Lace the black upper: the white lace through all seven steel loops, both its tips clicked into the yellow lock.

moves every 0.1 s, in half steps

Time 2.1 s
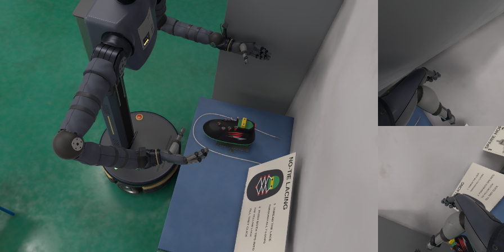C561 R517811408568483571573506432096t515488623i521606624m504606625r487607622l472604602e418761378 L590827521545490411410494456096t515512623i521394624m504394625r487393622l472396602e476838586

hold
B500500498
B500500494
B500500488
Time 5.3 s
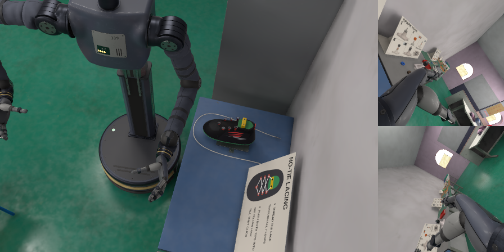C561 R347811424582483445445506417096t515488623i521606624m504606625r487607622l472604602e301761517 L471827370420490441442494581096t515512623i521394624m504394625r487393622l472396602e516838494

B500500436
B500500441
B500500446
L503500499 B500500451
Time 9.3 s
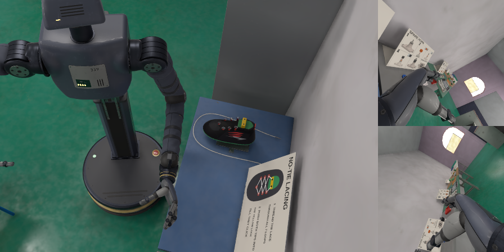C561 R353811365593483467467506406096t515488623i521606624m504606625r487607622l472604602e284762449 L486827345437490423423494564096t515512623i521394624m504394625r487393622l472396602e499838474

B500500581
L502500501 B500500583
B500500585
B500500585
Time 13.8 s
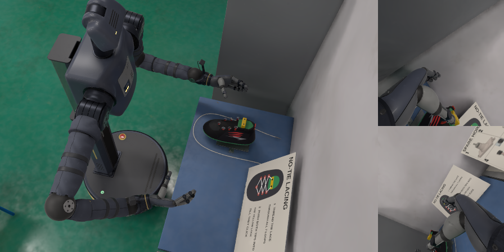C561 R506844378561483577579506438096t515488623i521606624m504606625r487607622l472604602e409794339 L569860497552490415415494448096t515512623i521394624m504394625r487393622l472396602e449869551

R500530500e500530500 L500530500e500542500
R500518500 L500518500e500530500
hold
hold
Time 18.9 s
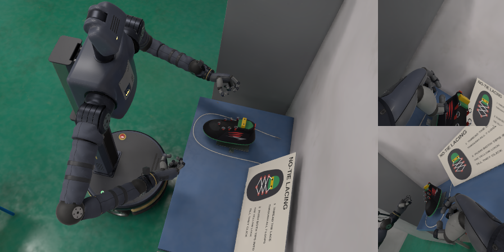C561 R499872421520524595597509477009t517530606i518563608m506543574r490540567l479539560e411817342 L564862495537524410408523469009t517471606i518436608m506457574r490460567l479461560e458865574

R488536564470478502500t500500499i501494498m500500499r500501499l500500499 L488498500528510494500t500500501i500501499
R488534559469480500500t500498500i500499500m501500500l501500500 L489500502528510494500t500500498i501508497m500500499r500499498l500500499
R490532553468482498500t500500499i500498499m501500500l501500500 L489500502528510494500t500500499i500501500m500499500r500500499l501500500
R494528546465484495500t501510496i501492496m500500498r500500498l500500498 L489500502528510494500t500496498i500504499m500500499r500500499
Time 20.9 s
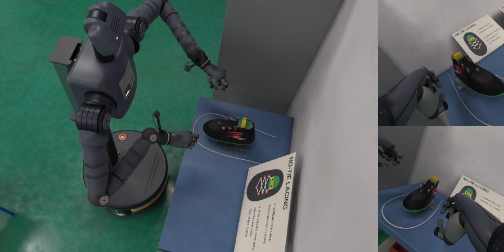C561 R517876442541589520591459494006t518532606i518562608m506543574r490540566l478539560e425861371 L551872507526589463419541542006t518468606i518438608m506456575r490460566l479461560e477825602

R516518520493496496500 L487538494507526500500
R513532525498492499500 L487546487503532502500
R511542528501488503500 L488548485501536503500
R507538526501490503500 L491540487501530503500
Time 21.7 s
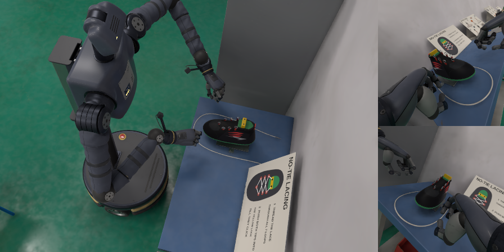C561 R521888451537590524592461505006t518532606i518562608m506543574r490540566l478539560e428865376 L547887502510590458440539570006t518468606i518438608m506456575r490460566l479461560e490816599

R506524516502492501500 L494528491501518503500
R506524516502492501500 L494528494501518503500
R504524517499492502500 L493528493501518503500
R504526517499492502500 L491530492501520503500
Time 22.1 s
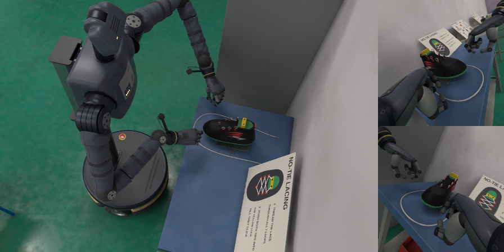C561 R522894455535590526592462511006t518532606i518562608m506543574r490540566l478539560e430866377 L545893500503590457449538577006t518468606i518438608m506456575r490460566l479461560e502809593

R504526517501494503500 L491528492501520503500
R504518512502496501500 L494522494501516503500
R502510508500496500500 L496514495500510500500
L497506498500504500500
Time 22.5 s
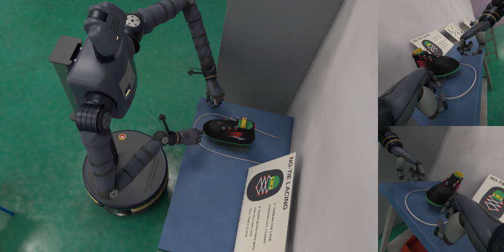C561 R523898457533590527592462514006t518532606i518562608m506543574r490540566l478539560e432866379 L544898499497590457457538582006t518468606i518438608m506456575r490460566l479461560e508808588

R500500500
hold
hold
R500510500500500507500 L503510495507500504500
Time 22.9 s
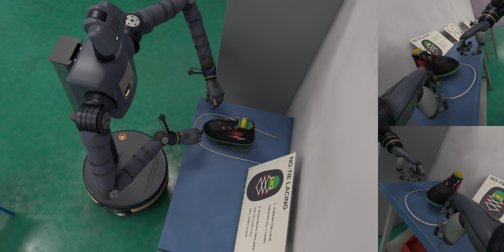C561 R523898457532590527592463514006t518532606i518562608m506543574r490540566l478539560e432866379 L544898499497591458457537582006t518468606i518438608m506456575r490460566l479461560e508808588

R500522500499500513500 L504520490513498509500
R503534499496502517500e526496500 L506530487520498510500
R503540499496502521500e532496502 L507538485523498512500
R507536500498500522500 L508536488523498512500
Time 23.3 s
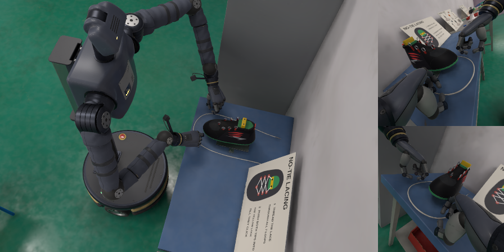C561 R523905457522594526596474514006t518532606i518562608m506543574r490540566l478539560e437866379 L544904497490595470454523586006t518468606i518438608m506456575r490460566l479461560e515806580

R511528502498500518500 L506528490520498510500
R513518501498500515500 L504520493513500506500
R511514502497500512500 L500516496508500503500
R508510503498500506500 L501512498
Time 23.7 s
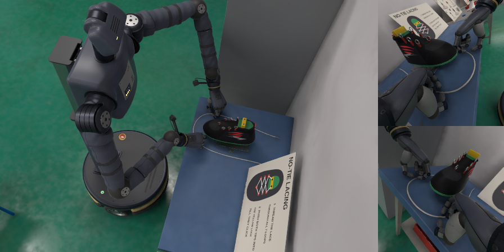C561 R525910457510597524598487514006t518532606i518562608m506543574r490540566l478539560e443865380 L545910496485597480452511587006t518468606i518438608m506456575r490460566l479461560e521805572

R504508500 L498508499502500501500
R503506499499500502500 L500506500
R501508498t500500501 L500508500
R501508498
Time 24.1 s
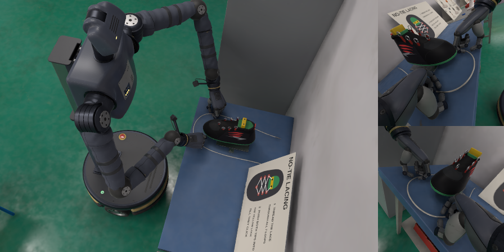C561 R525910457509597524598488514005t518532605i518562608m506543574r490540566l478539560e444865381 L545911496485597481452510587005t518467605i518438608m506456575r490460566l479461560e521805571

hold
Rt499503502i500496500 Lt500497501i501504500
Rt500504501i501495500 Lt500496501i501505500
Ri501495500
Ri501495500 Li500505500
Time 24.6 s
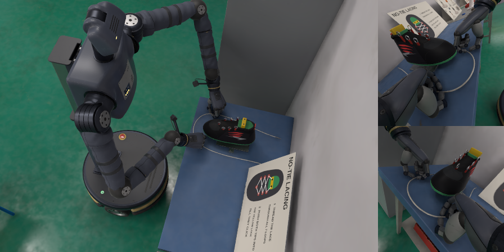C561 R525910457509597524598488514000t518536605i519557608m506543574r490540566l478539560e444865381 L545911496485597481452510587000t518463605i519443608m506456575r490460566l479461560e521805571

Rt499501501i500495500 Li500505500
Rt499501501i500495499 Lt499499501i500505500
Rt499501501i500495499 Lt499499501i500505499
Rt500502501i501495499 Lt500498501i501505499
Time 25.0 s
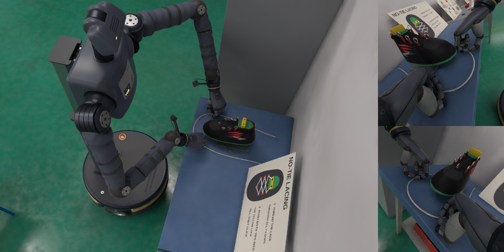C561 R525910457509597524598488514000t518538605i519552608m506543574r490540566l478539560e444865381 L545911496485597481452510587000t518462605i519448608m506456574r490460566l479461560e521805571

Ri501496499 Li501504499
R498502499501500498500t500503501i501496499 L500498500498500499500t500497501i501504499
R496496500500500496500t499504501 L499494502497500498500
R491486499501500491500t499499500i500499499 L498486503493500496500t499496500
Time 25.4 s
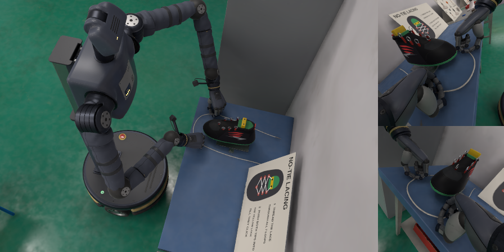C561 R525910457511596524598485514000t518539607i520551609m506543574r490540566l478539560e443865380 L545910496486597479452512587000t518461607i520449609m506456574r490460566l479461560e520806573

R489478498502500489500t499502498i500496497m500500499r500500499 L496478507493500496500t499499499i500502498
R489480498503500492500t500504497i501494496m500500497r500500497l501500497 L496478507492500497500t500497498i501505496m500500498r500500499l500500499
R491486499502500494500t500503498i501496497 L499484502t500494497i501507495m500500497r500500497l500500497
Rm500500497r500500497 L500494500498500499500t500494497m500500497l501500497
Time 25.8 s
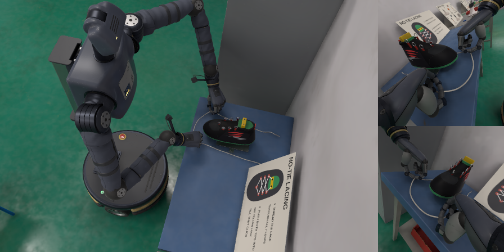C561 R523906457516595525597480514000t518539606i520549607m506543572r490540563l479539557e440865379 L545906497488596475453517586000t518461607i520449609m506456572r490460564l479461558e518805577

R500498500m500500497r500500497l500501498 Lm500500497r500500497
Rt500503499m500500497r500501498 Lm500500497r500500497l501499497
Rt500504499i500497499m500500497r500501498l500501498 Lm500500497
Ri500497498 Lm500500497r500500497
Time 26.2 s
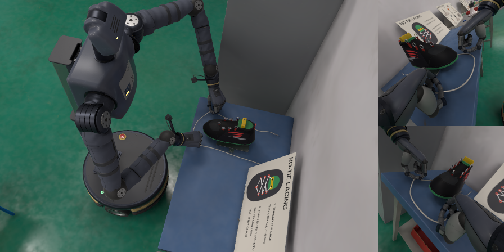C561 R523906457516595525597480514000t517539606i520549607m506543568r490541561l479540555e439865379 L545906497489596475453517586000t518461607i519449609m506456569r490460561l479460555e517805577

R498502499500496500500t501501499i500500499m500500501r500500501l501500500 Lm500500497r500500497l500500498
R497504501499490502500t501496500i499507500m500499503r500500502l500500502 Lm500500497l500500498
R497506501498486506500t500493500i498512500m500498504r500498503 Lm500500497r500499497l500500498
R497506501498484506500t500494501m500499504r500499503 Lm500500497l500499498
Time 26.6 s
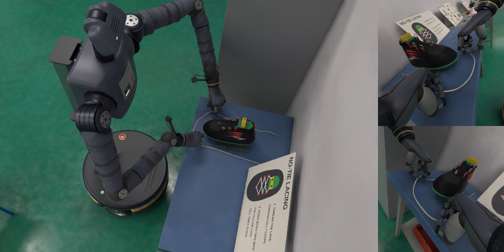C561 R523907457512596526596482522001t517534606i519558607m506542571r490540563l478540556e442864377 L545906497489596475453517586000t518461607i519449609m506456565r491460558l479460553e517805577

R496506502498482506500t500496500r500500502l500500502 Lm500499498
R496508502498482506500r500500502 Lm500499498r499499499
R499510502497488508500m500501501r500500502 Ll500499499
R502512501497494508500r500500501l500499501 Lr499499499
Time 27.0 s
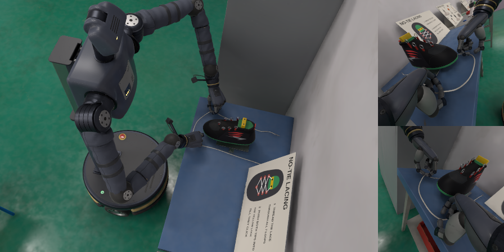C561 R522908458505597525594487532005t518532606i518562607m506542573r490539565l478540558e447860374 L545906497489596475453517586000t518461607i519449609m506455563r490459557l479459551e517805577

R502514504498496506500m500501501 Lr500498499
R502512501m500501501
R500508500l501500501
R498510499l501500501
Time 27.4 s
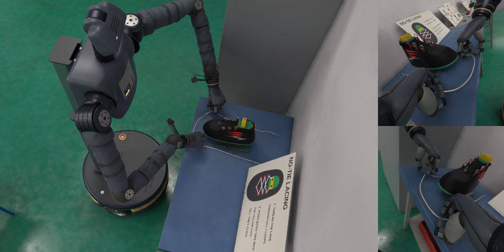C561 R522910458502597525594489533005t518533605i518562607m506543574r490540566l479539559e448860374 L545906497489596475453517586000t518461607i519449609m506455563r490457556l478458551e517805577

hold
Rt500499502
Rt500504502i501495501
hold
Ri501495500
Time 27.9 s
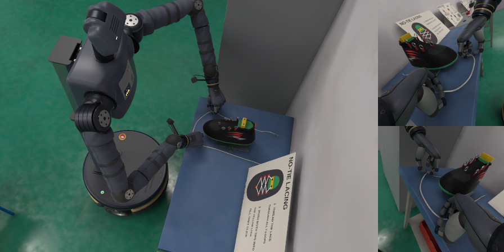C561 R522910458502597525594489533000t518536605i519558609m506543574r490540566l479539560e448860374 L545906497489596475453517586000t518461607i519449609m506455563r490457556l478458551e517805577

Ri500494499
Ri500494499
Rt499496501
Rt499499500i500498499
Rt500502499i501497498m500500497r500501498l500500498
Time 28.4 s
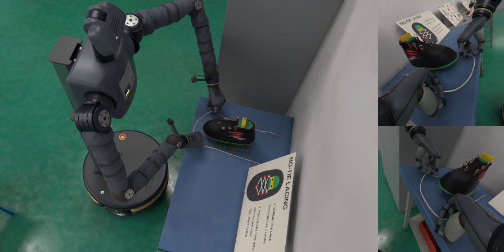C561 R522911458502597525594489533000t518537604i519552607m506543574r490540566l479539560e448860374 L545906497489596475453517586000t518461607i519449609m506455563r490457556l478458551e517805577

R499504497t500504499i501496497r500500497 L500500500
R499496497501500498500i501496498m500500497l501500497
R499488497503500495500m500500497r500500497
R498482499503502492500t500503500m500500497r500500497l501500498
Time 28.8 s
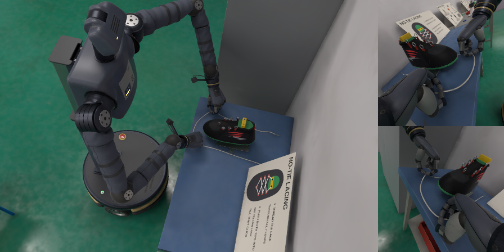C561 R522909458505597526593487533000t518538605i520551607m506543570r491540562l479539556e447860374 L545906497489596475453517586000t518461607i519449609m506455563r490457556l478458551e517805577

R497480501503502492500t500501500i500498499m500500497r500500497l500500498
R497482501502500494500m500500497r500501498l500500498
R498488499502498497500t500501500m500501498l500501498
Rr499502499l500501499e503494492
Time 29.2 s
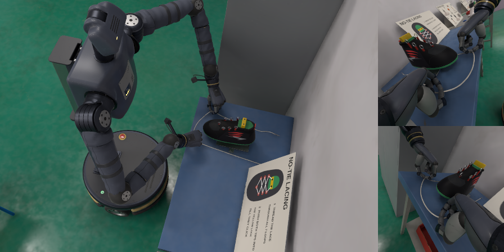C561 R522906458508596527593483533000t518538605i519551608m506544567r491541560l479540554e445860373 L545906497489596475453517586000t518461607i519449609m506455563r490457556l478458551e517805577

Rr499501500
Rm500500501l500500501
hold
R500496500500502500500 L497496501
R498490499499502497500 L496490500498498499500
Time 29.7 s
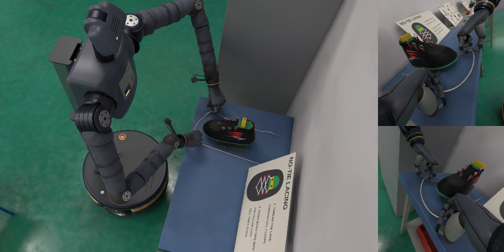C561 R522906458508596527593483533000t518538605i519551608m507544567r490541560l479540555e446859372 L544905497489596475453517586000t518461607i519449609m506455563r490457556l478458551e517805578

R496478500499502494500 L493480500498498496500
R494466498500504493500 L487466501498496496500
R494454498501506491500 L483452501497494493500
R495440497499508490500 L478440500494492491500
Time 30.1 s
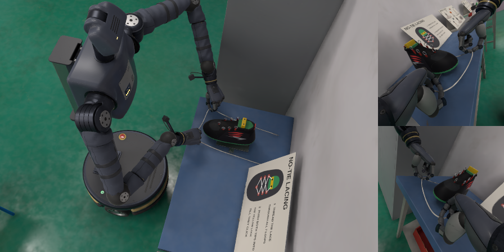C561 R521899457514595527593478530000t518538605i519551608m507544567r490541560l479540555e443860372 L542898497493596473450520584000t518461607i519449609m506455563r490457556l478458551e512804584

R493428496499508487500 L476430501494490491500
R496420495498510485500e499496494 L478420500492488490500
R503414495500510486500t500502500 L487414499492488490500
R512410493500508486500i501497498m500500499l500500499 L498412496492488490500
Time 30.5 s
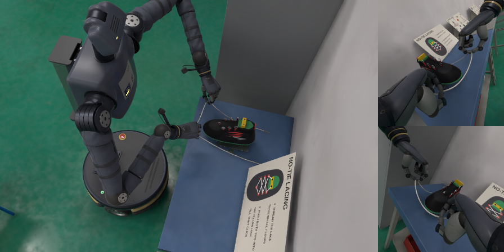C561 R521881456526593524592469523000t518539605i519552608m507544567r490541560l479540555e443859371 L538881497502594467445529579000t518461607i519449609m506455563r490457556l478458551e499804596

R520410491501506487500r500501499 L509412494490488489500
R528408489501506487500t500501500i500497499 L519412493490486489500
R535406489501506487500 L530410490489486491500
R541404488503506488500m500500501r500500501e557478503 L538408489489486491500
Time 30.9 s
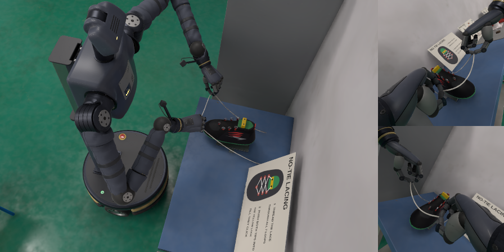C561 R527861454537590524589459519000t518539606i519551608m507544566r490542559l478540554e450857372 L542861495513591461440539570000t518461607i519449609m506455563r490457556l478458551e492802601

R546406487502506489500l501500501e561470501 L545410488489486491500
R549408486502504489500t500502499e560468503 L549412486489486491500
R553410484502504489500e557466503 L553414484490486489500
R557414482502504489500e556464502 L557420482490488489500
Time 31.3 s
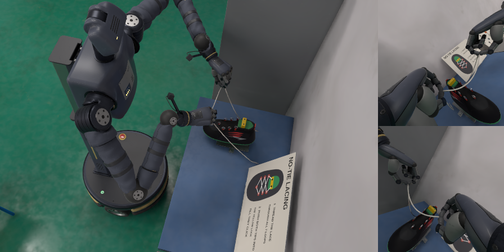C561 R538840451545586523586452515000t518539606i519551608m507544567r490542560l479540555e464850372 L553842492524587456436548560000t518461606i519449609m506455563r490457556l478458551e494799600

R562418480502504489500e551460502 L564424481490488489500
R567422476502504489500 L571428479492488490500
R567426476501502491500 L570430476492488490500
R563430476501502491500 L563430476492488490500
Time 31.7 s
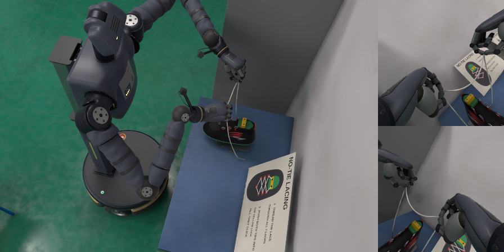C561 R550825446551583523583446512000t518539606i519551608m507544567r490542560l479540555e474841372 L567827487533582454435555552000t518461606i519449609m506455563r490457556l478458551e502797594

R552434478503504492500 L551424476492490490500e537482471
R538440481503504492500 L538418477494492491500e529472473
R524444485501504491500 L524412477495492490500
R513448487500506493500 L508406477495494490500
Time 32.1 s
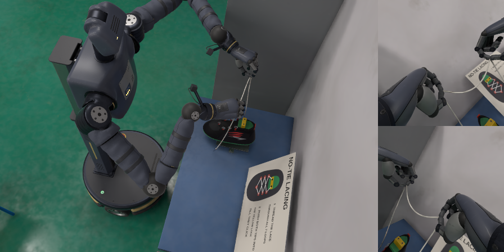C561 R561811442556580523580441510000t518539606i519551608m507544567r490542560l479540555e480834373 L577810482541577452436562545000t518461606i519449609m506455563r490457556l478458551e509792588

R502452489502506494500 L495404478494496491500
R493458488502506494500 L486402477494498491500
R486466484500506496500 L481408471494498491500e513466483
R484470473499506497500 L476418459495500492500e519462474
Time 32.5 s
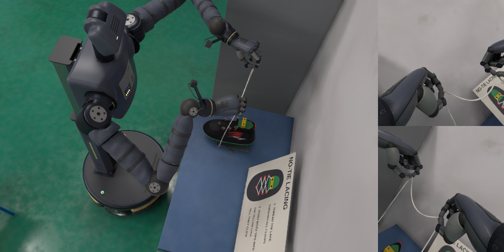C561 R561800438560577520578438506000t518539606i519551608m507544567r490542560l479540555e483830372 L576787476548571449439569539000t518461606i519449609m506455563r490457556l478458551e512786585

R483478460499508497500 L475432446497502493500
R482488446500510500500 L476446433498506496500
R479496432502510501500 L477464421499508497500
R476504423501510503500 L473482412499508497500
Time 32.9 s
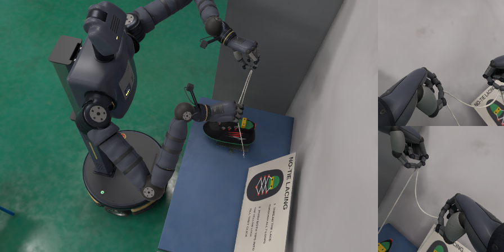C561 R557797427562577516578437500000t518539606i519551608m507544567r490542560l479540555e478829366 L570775462548569446443572541000t518461606i519449609m506455563r490457556l478458551e519780574

R474508415500510504500 L471500404500510500500e538488432
R471510408500510504500e429494440 L471510401500510500500e535490427
R470510405501508503500 L472518402500510500500e535498423
R470510402501508503500 L471530404500510500500e533512422
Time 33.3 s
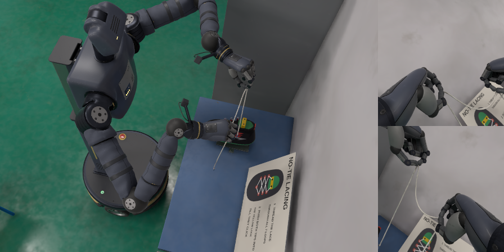C561 R550799407561578512579439495000t518539606i519551608m507544567r490542560l479540555e462828354 L563776440544569443446571545000t518461606i519449609m506455563r490457556l478458551e526778558

R468510401500508504500 L471536404500510500500e529516421
R467510403500510504500 L473540405502510501500e525518416
R467510403501510503500 L475540406502510501500e520520416
R468510401501508503500 L475542406499510502500e515524420
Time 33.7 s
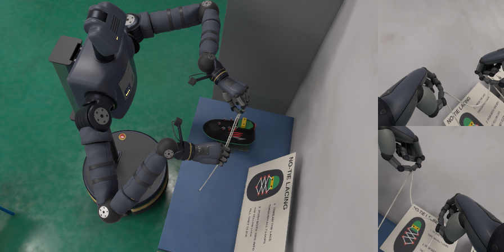C561 R544801388560580509580441490000t518539606i519551608m507544567r490542560l479540555e441824344 L558784422540570441449570549000t518461607i519449609m506455563r490457556l478458551e532781540

R466510400500508504500 L472542406499510502500e510526417
R465510402500508504500 L472542406500510500500e505526413
R465510409501508503500e410462488 L472540406500510500500e502524416
R463508417501508503500e434498503 L472540406502510501500e491524414
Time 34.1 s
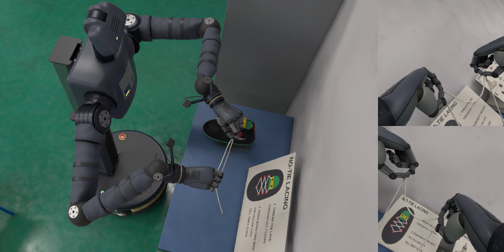C561 R536803367558581505581443485000t518539606i519551608m507544567r490542560l479540555e420815340 L551793401534571438452570553000t518461607i519449609m506455563r490457556l478458551e533787521

R460508425501508503500i501497498e456532513 L473540405502510501500e489524413
R455508429501508503500 L473538405500510500500e483522411
R451508436500508504500t500503499r500500499l500500499 L471536404500508500500e477520414
R446508444500508504500i500496497m500500499 L470534402502508501500e469518407
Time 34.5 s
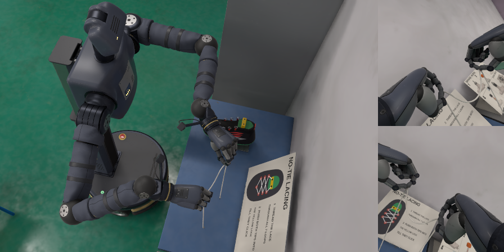C561 R525805349557582502581445479000t518539606i520551608m507544567r490542560l479540554e412825344 L544803377529572437456569558000t518461607i519449609m506455563r490457556l478458551e529791502

R446508451501506503500t500504498m500500498r500500498l500501498 L470534405502508501500e464518408
R446508454501506503500t500505498i501495497m500500497r500501497 L471534408500508500500e458516414
R452514464500506504500i501494496l500501498 L475538420500508500500
R460522477m500501498r500501498 L484538440502506501500
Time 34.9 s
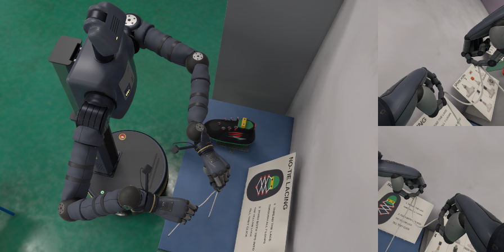C561 R514807340556583500580446476000t518539606i519551608m507544565r490542558l478541553e407834349 L538810359525573436459568561000t518461607i519449609m506455563r490457556l478458551e519795483

R471530498501500503500m500501498 L494540465502504504500
R482540517501498506500t500504498i501496497 L499544490502504504500
R492548538501494506500t500502499i501497498m500499501r500500501 L509548515503502502500
R503554559500492504500m500499503r500499502l501499502 L517552540503500502500
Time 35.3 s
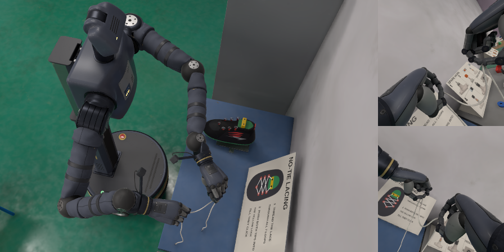C561 R508816342553585502583449476000t518539606i519551608m507545563r490543557l478542552e404841355 L536821353521575437460565565000t518461607i519449609m506455563r490457556l478458551e517800480

R512558574500490504500 L525552558505498503500e532524554
R517558585501488503500m500500503r500499502 L527550569505498503500e535520560
R520556588501488503500l500500501 L530548576505496503500e534522566
R520550591501488503500 L531546579507496504500
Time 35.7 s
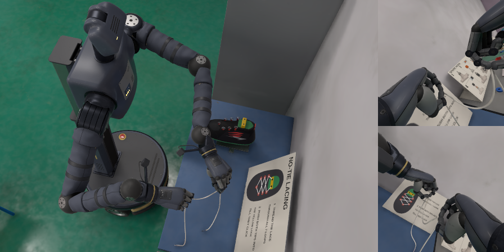C561 R512829359551586506585451483000t518539606i520551608m507544567r490542559l479541554e402847360 L542832367521578440457562566000t518461607i519449609m506455563r490457556l478458551e524806493

R521546589501488503500l500500501 L528544575506496506500
R519542581501488503500 L527540569506496506500
R517536570502490501500 L522534559505496503500
R514530556502492501500 L518526547503498502500e511504542
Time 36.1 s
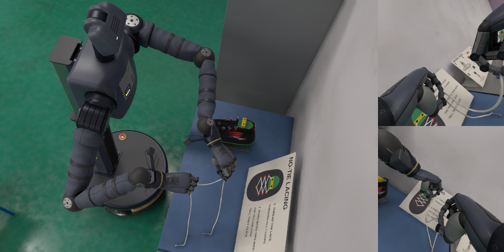C561 R516839377548587510587452490000t518539606i520551608m507544567r490542560l478541554e405851363 L548841382520581444453558567000t518461607i519449609m506455563r490457556l478458551e529810506

R509522541 L514520535503498502500
R504514527500496500500 L509512523
R502508515 L504508512
L501502506
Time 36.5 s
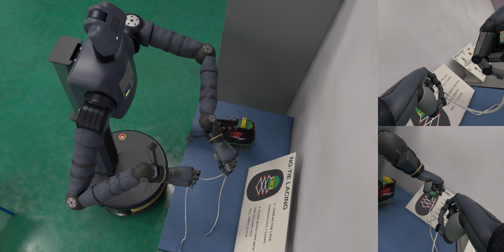C561 R518842384548587512588453493000t518539606i520551608m507544567r490542560l478541554e407853365 L551844388520581445452556567000t518461607i519449609m506455563r490457556l478458551e530811511

hold
R500500500
hold
hold
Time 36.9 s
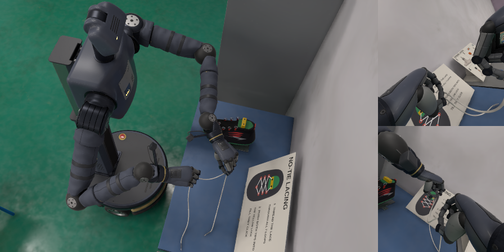C561 R518842384548587512588453493000t518539606i520551608m507544567r490542560l478541554e407854365 L550844388520582446452556567000t518461607i519449609m506455563r490457556l478458551e530811511

hold
hold
hold
hold
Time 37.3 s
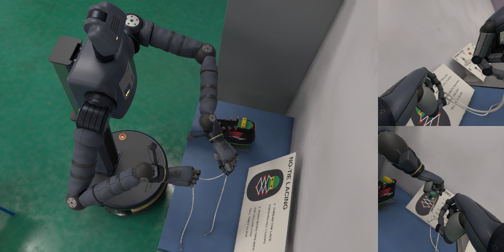C561 R518842384548587512588453493000t518539606i520551608m507544567r490542560l478541554e407854365 L551844388520582446452556567000t518461607i519449609m506455563r490457556l478458551e530811511

hold
hold
hold
hold
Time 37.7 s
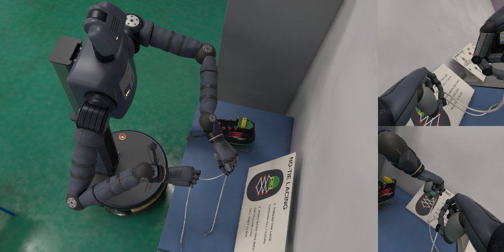C561 R518842384548587512588453493000t518539606i520551608m507544567r490542560l478541554e407854365 L551844388520582446452556567000t518461607i519449609m506455563r490457556l478458551e530811511

hold
hold
hold
hold
